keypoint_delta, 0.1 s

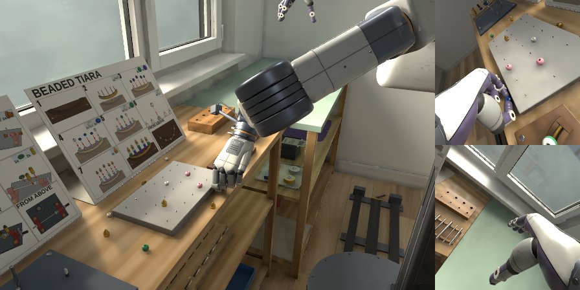R 280 119 1259, 0 100 0, -89 0 45, 96, tips 15 -12 123, 21 106 124, 4 106 125, -13 107 122, -28 104 102. L 13 479 727, -7 100 5, 50 0 87, 0, tips 18 -35 106, 19 -57 107, 6 -43 67, -10 -40 59, -21 -40 54. Base. Camera 475, 0 44 90, 100 1 0

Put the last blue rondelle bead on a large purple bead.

L500494500498501496502501504t500497499i500503499m500500498r500500500l500499499 B500500500
